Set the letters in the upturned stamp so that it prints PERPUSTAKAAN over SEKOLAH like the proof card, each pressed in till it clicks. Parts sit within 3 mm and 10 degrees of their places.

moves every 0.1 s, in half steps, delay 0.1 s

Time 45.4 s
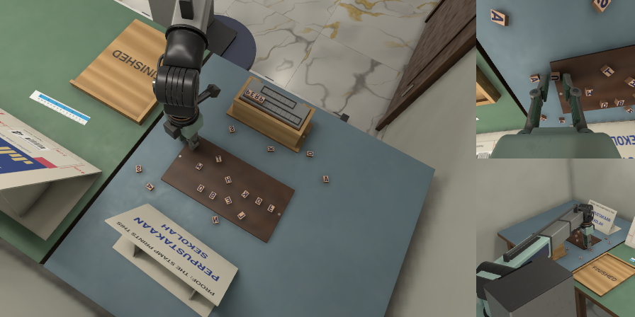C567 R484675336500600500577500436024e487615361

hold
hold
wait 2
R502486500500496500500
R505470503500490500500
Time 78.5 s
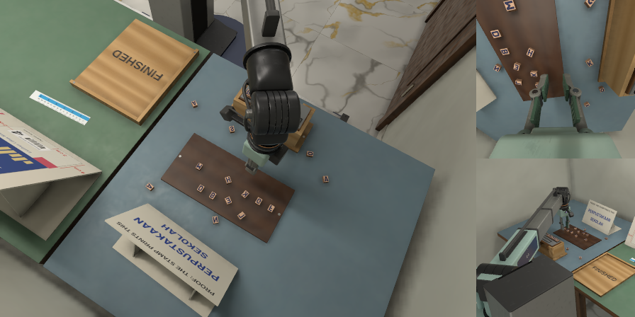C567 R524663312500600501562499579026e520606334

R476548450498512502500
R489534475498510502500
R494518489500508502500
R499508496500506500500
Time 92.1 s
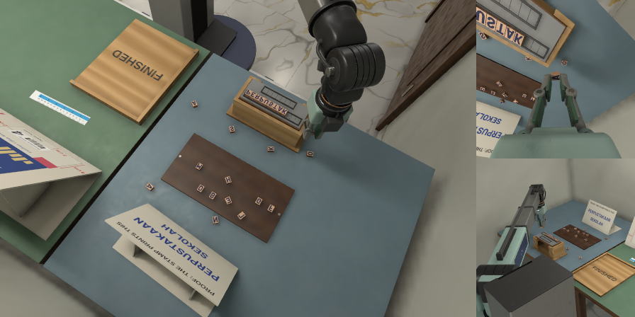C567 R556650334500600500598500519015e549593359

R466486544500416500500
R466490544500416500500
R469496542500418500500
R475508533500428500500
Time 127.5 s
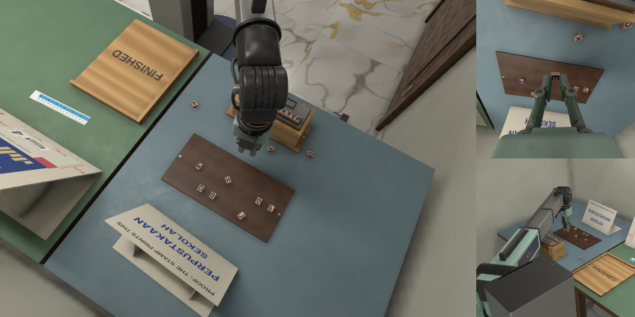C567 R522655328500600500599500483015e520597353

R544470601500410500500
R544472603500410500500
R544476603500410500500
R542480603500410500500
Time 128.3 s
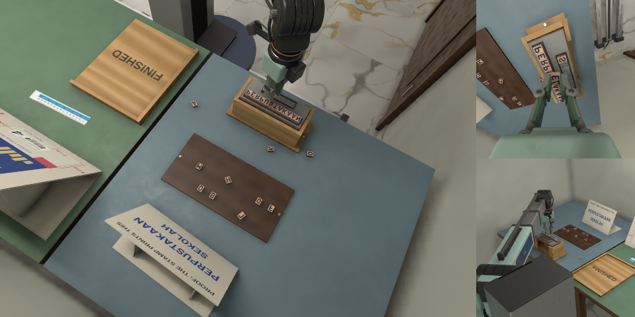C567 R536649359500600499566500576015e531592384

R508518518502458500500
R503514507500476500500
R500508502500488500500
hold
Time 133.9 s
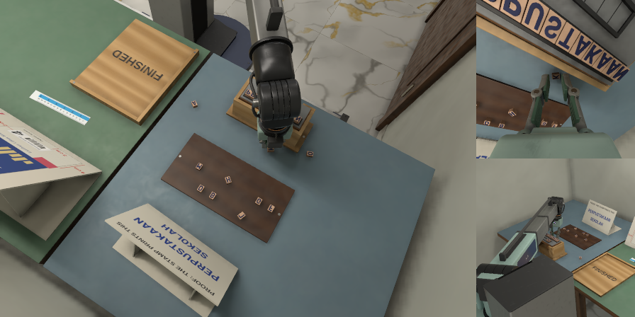C567 R536671334512599510599488503022e527612353

R503530505
R503530505
R504522503
R502516502
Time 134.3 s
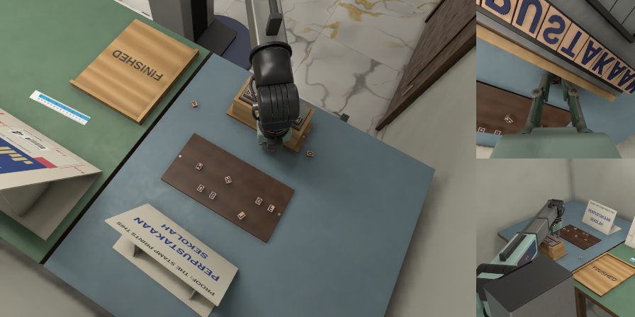C567 R537676335512599510599488504022e527616354

hold
R500504500
hold
R500500500500500500478
hold
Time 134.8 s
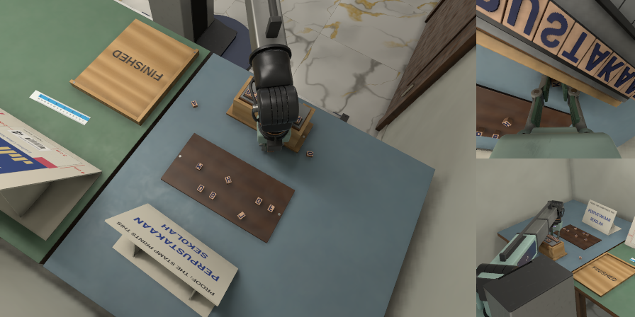C567 R537677335512599510599488504022e527617354

R500500500
hold
hold
hold
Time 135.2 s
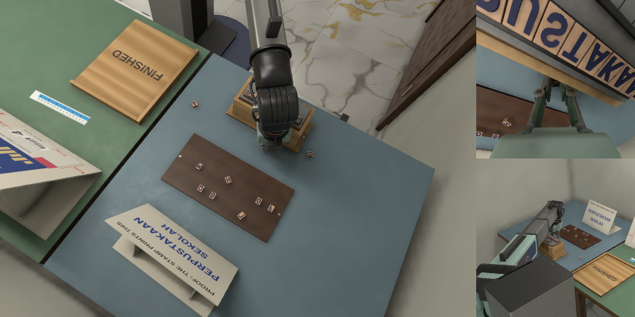C567 R537677335512599510599488504015e527617354

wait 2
R500486500500504500500
R500468500500508502500
R500446500494522507500
R500432502489538514500
R499422504488556520500
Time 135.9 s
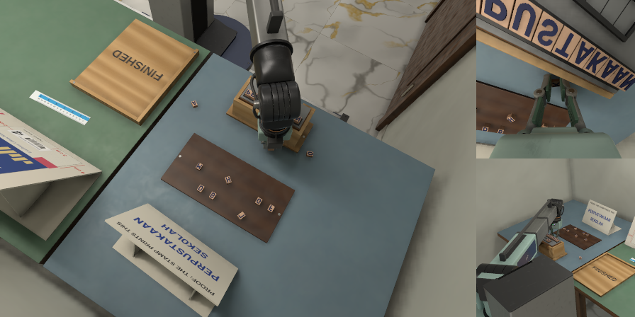C567 R537671335510599508599490497015e528610356

R500420508489572522500
R499420512492582517500
R501422516496586509500
R501424523499588504500
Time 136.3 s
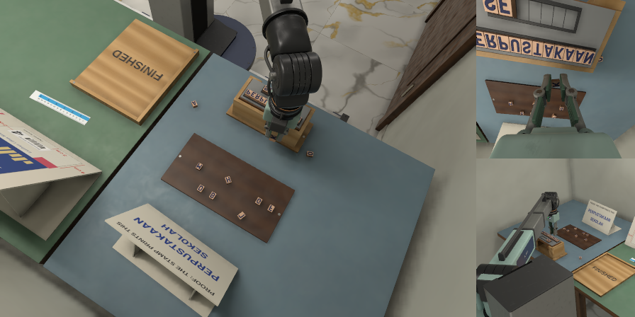C567 R537658337501600500591500458015e533598362

R502426529500588500500
R504430538499588494500
R505438546497588487500
R507450557494588482500
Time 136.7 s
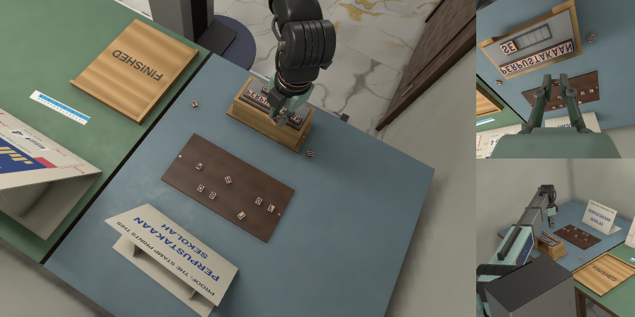C567 R537645342501600499558499419015e532588368

R506466567492588482500
R508488571489590483500
R508510571487590485500
R505534562490588490500
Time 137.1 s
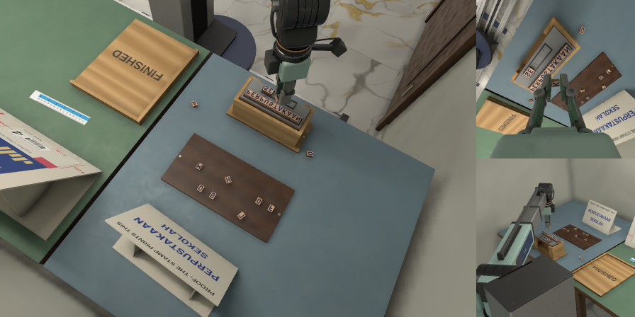C567 R539640352509599491510490401015e529586384

R504550550493586494500
R501552533498576498500
R501544516500562500500
R499530506500542500500
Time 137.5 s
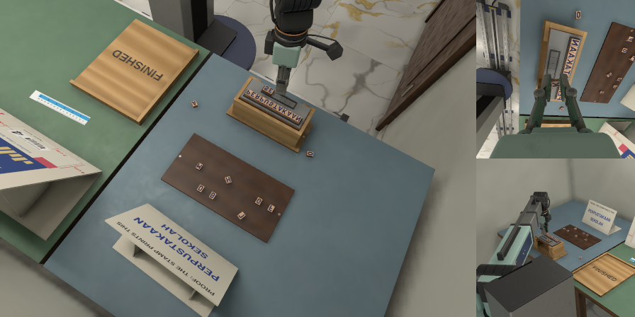C567 R539648360506598484463487408015e531593395

R500518502500524500500
hold
R502504500500504500500
hold
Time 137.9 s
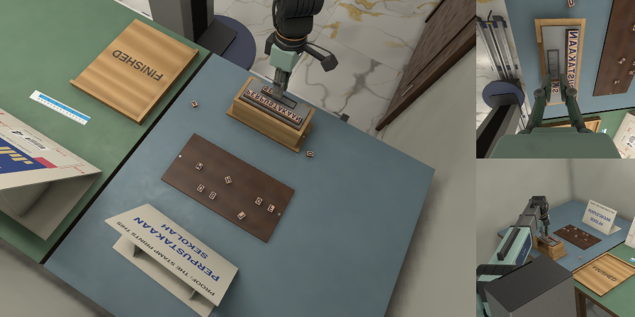C567 R539651361504598483450487414015e532595395

hold
R500500500
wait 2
R500506500
R500512498
R500518500
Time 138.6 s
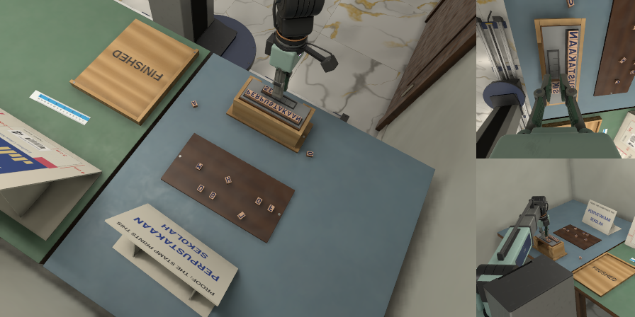C567 R539651361503598483450487414015e532595395

R500520500
R498522502
R498522502
R500518500
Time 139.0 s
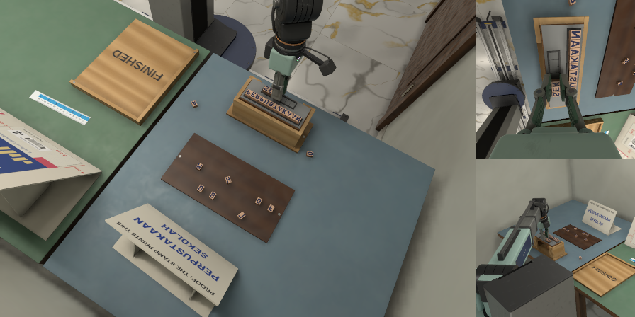C567 R539654361503598483450487414015e532598395

hold
R500508500
R500498500
R500496500
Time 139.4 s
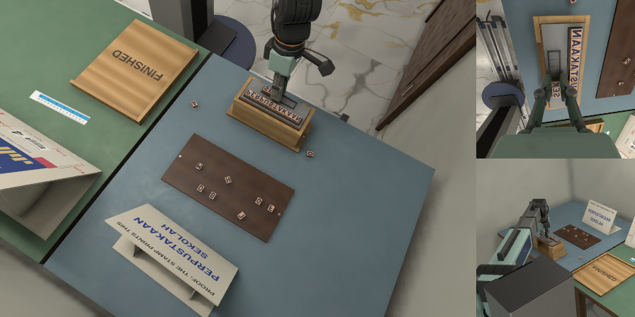C567 R539655361503598483450487414015e532598395

hold
hold
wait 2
R500500500500500500510
R500502500500500500507
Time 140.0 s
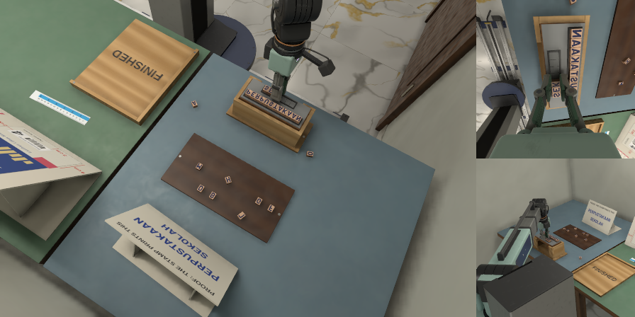C567 R539654361503599483450487414015e532598395

hold
hold
hold
hold
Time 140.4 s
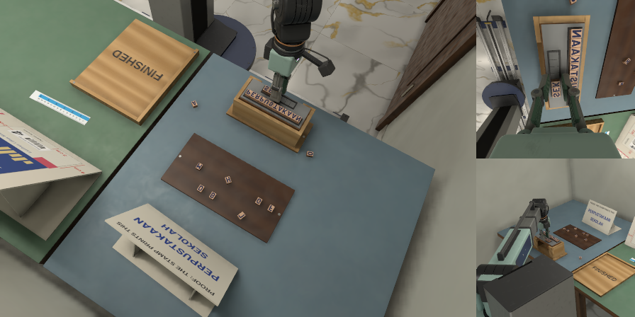C567 R539655361503599483450487414022e532598395

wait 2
R500484500
R502466498502498500500
R508442491510486502500
R516424481517472506500
R528422465525452509500
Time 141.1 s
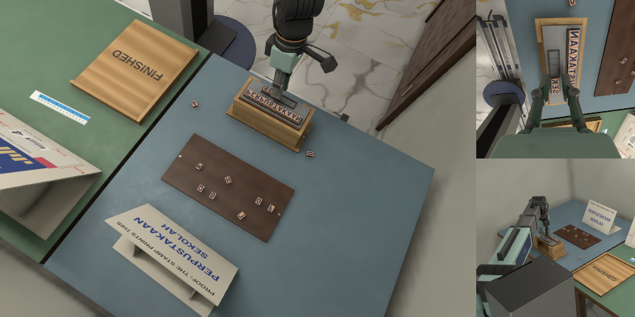C567 R540648360503599486454489412022e533591391

R539430449524434511500
R550452435518424510500
R556474426511420506500
R559500423504420503500
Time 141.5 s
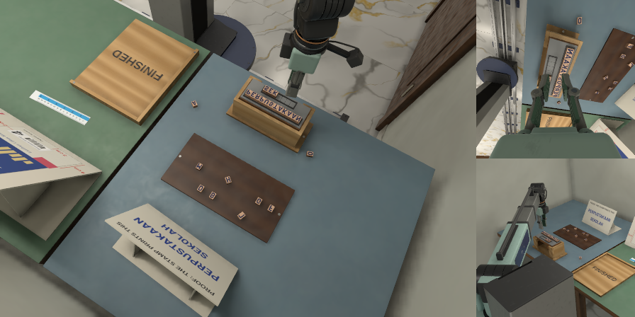C567 R546638352500600499489499401022e542582375

R561520425502420500500
R556542430500420500500
R550560437500420500500
R542576445500420500500
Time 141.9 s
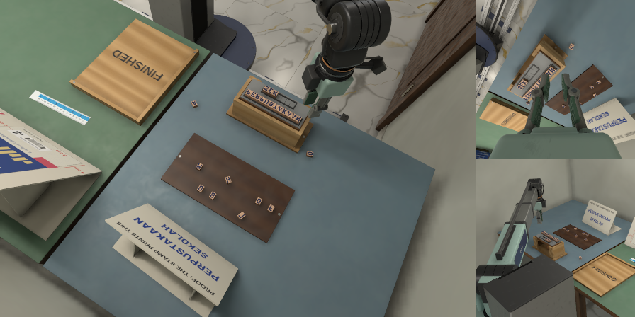C567 R556641339500600500535500406022e551587362

R536586456500420498500
R525594467500420498500
R519596475498420498500
R514594482498420500500
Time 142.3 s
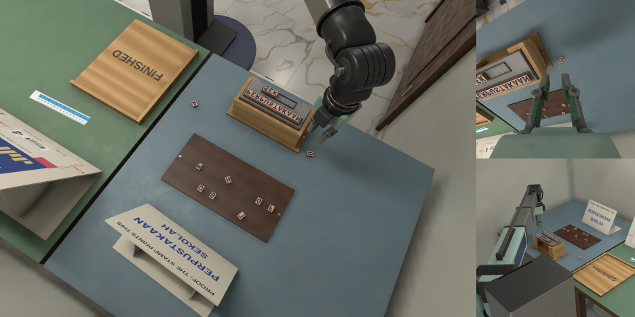C567 R562656332500600501573500432022e555600355

R508586489498422500500
R504568493500430500500
R500552498500442500500
R500532498500460500500
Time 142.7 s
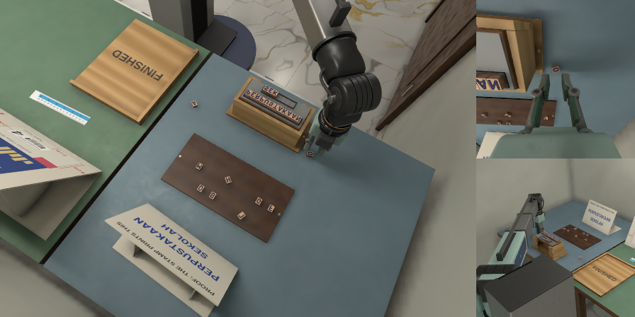C567 R563669330500600500595500469022e556611354

R500520500500476500500
R500510500500488500500
hold
hold
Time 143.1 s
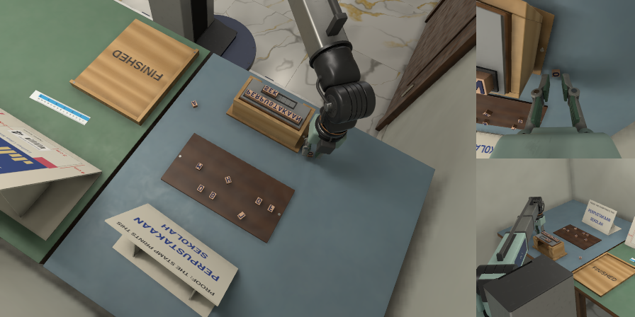C567 R563673330500600500599500483022e556613354

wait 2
R500502498500498500500
R501508496
R501516494
R501522496500498500500
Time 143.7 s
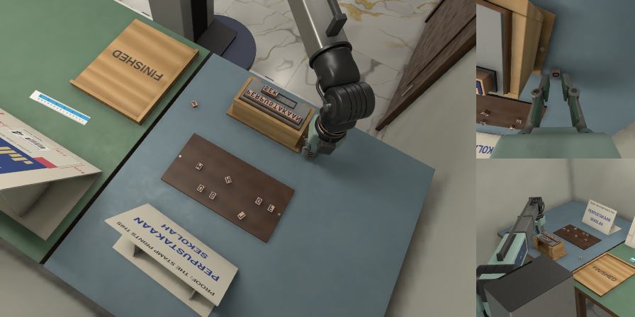C567 R563674330500600500599500485022e556614353

R500518498
R500512500
R500506500
hold
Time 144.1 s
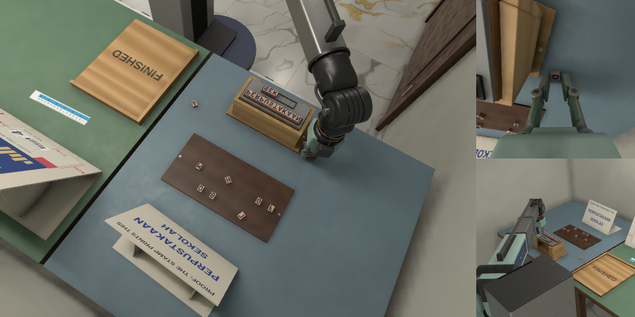C567 R563676329500600500599500485022e556617353

R500502500500500500478
hold
hold
hold
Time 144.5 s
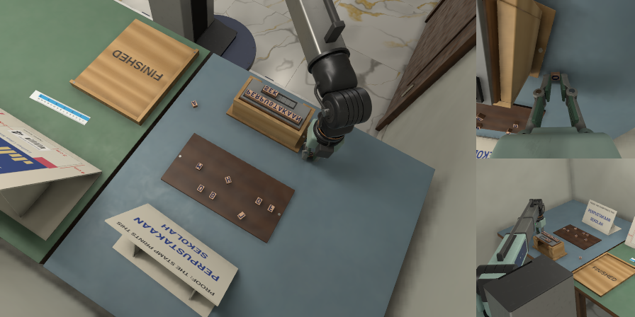C567 R563677329500600500599500485015e556617353

hold
hold
R500484500500498500500
R500466500500492500500
R499438504500478500500
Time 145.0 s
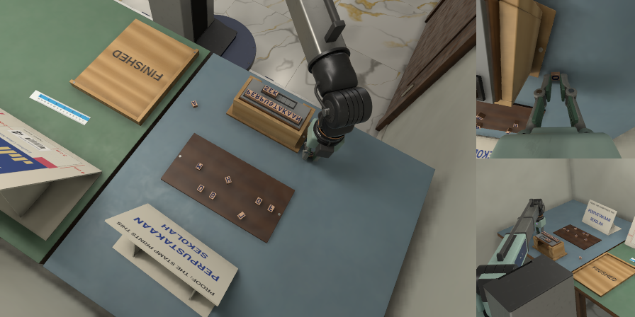C567 R563675329500600500599500487015e556615353

R496414507500462500500
R488392516500446500500
R480380526500436500500
R466382544500430500500
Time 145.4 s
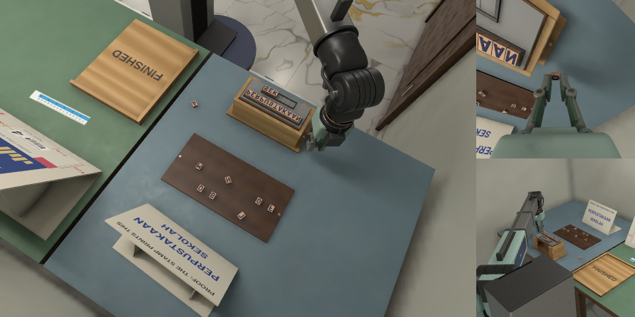C567 R562659331500600500599500514015e555601356

R454396564500428500500
R440426583500426500500
R428458597500426500500
R426494601500426500500
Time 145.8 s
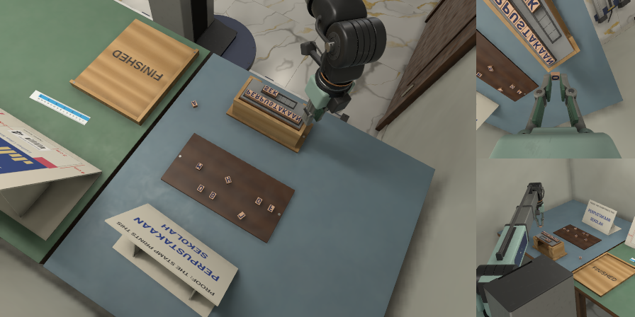C567 R553644344501600500585500553015e546588368

R429522595502428502500
R448538573502434502500
R467540548502442502500
R483530523500460500500
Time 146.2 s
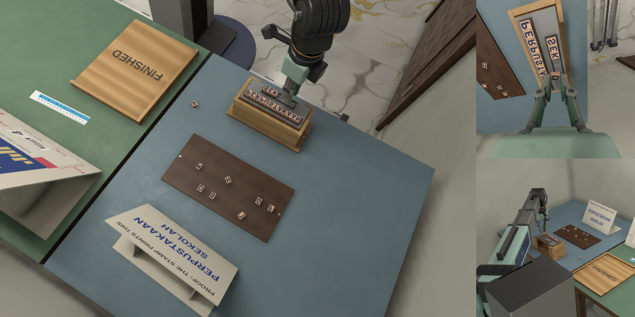C567 R543649357500600500558500581015e538592382

R492520509500476500500
hold
R500504500500496500500
hold
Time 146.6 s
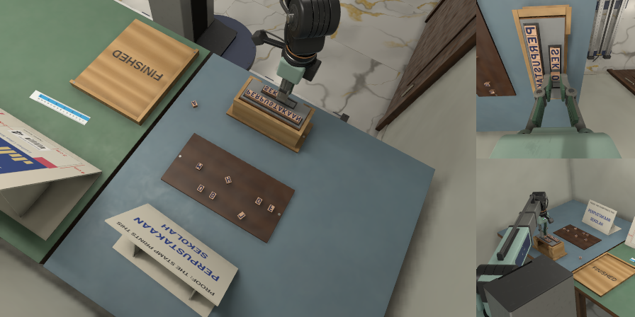C567 R542651358500600500549500587015e537594383

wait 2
R500508502
R499514504
R497520504
R498520502
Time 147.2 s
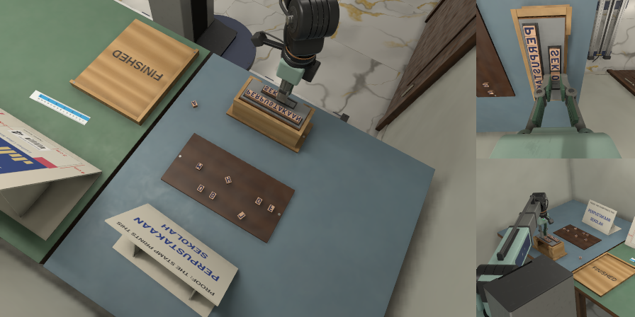C567 R542653359500600500549500587015e537596383

R498522502
R498522500
R500520500
hold
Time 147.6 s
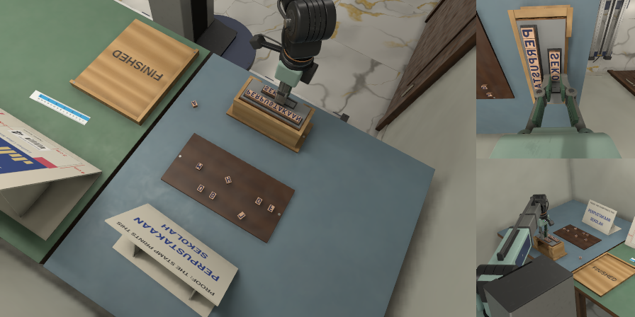C567 R542655359500600500549500587015e537597383

R500510500
R500502500
R500500500
hold
hold
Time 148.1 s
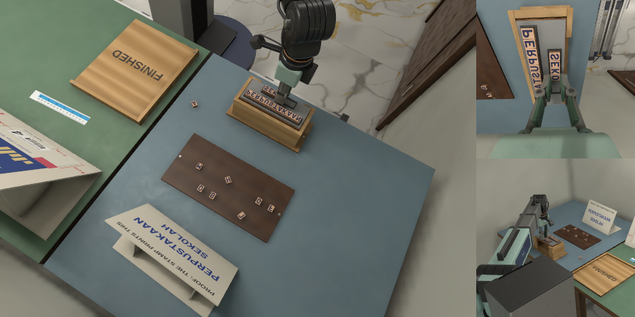C567 R542655359500600500549500587015e536597384

hold
hold
R500500500500500500510
R500502500500500500507
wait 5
R500486498
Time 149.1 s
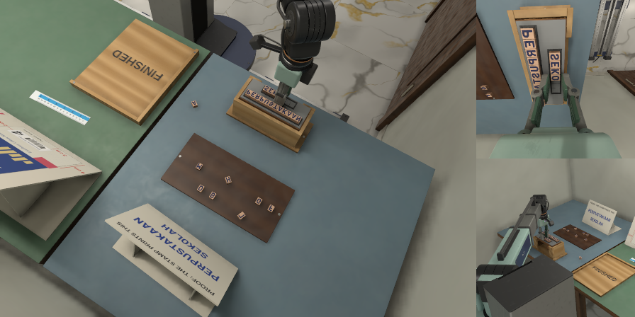C567 R542655359500600500549500587022e536597384

R497472493500502500504
R489468467500506500500
R477474436500510500500
R467492403500514500500
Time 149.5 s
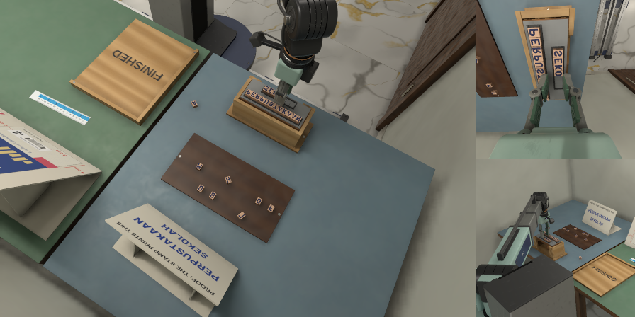C567 R540651355500600500551500586026e535594379

R461508384500514500500
R457522374500516500500
R455528372500516500500
R455534372500516500500
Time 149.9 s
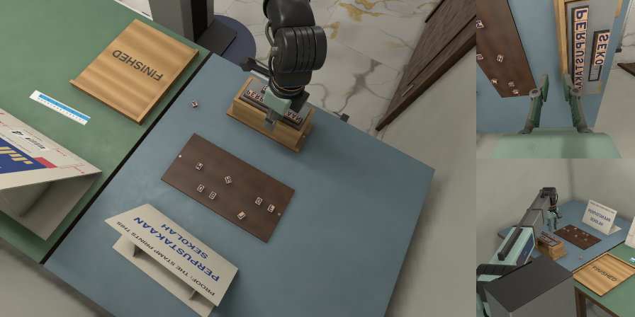C567 R533653335500600500559500581026e530596359

R457536374500516500500
R457538374500516500500
R457542374500516500500
R457546374498516500500
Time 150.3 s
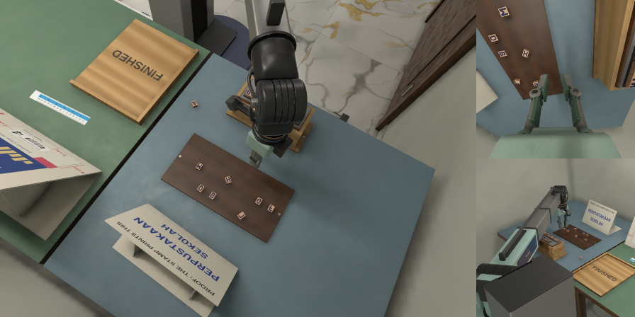C567 R526659314500600501566499575026e523601338

R458548379498516502500
R463544394500516502500
R471540414500514500500
R480536441500514500500
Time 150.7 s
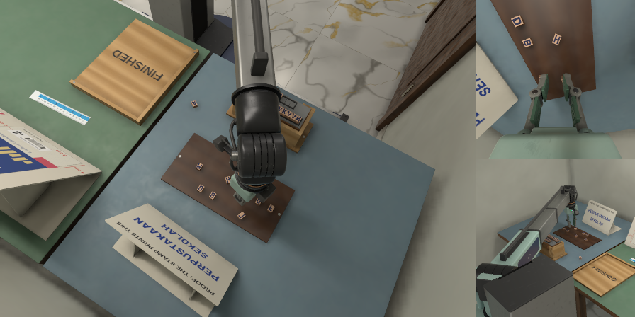C567 R519667295500600501573500569026e518608320

R485530462498516500500
R494522482498514500500
R497514493500512500500
R500508498500506500500
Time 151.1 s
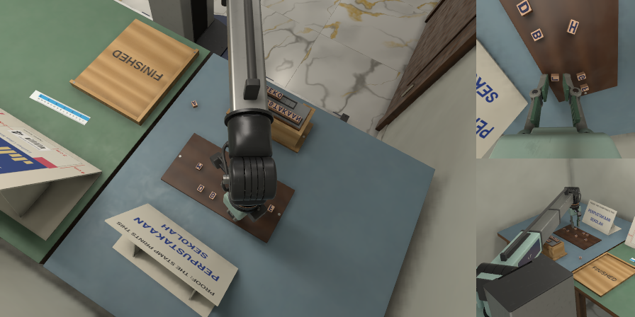C567 R518671291500600500578500563026e516612315

hold
hold
R500500500
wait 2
R498512500
R498524500500498500500
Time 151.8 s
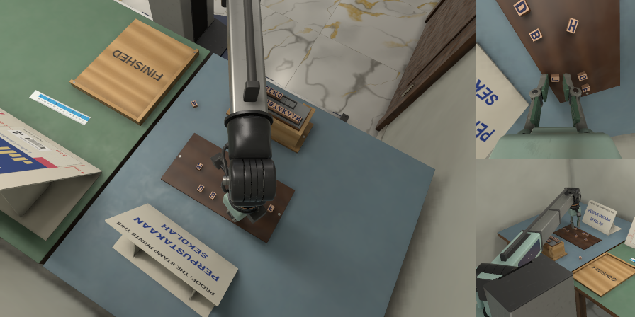C567 R518672290500600500579500562026e516613315

R498526500
R500518500
hold
R500504502
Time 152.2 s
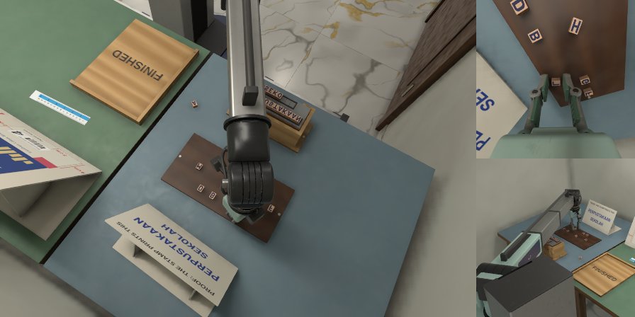C567 R517675290500600500578500562026e516616315

R500502500500500500474
hold
R500500500
hold
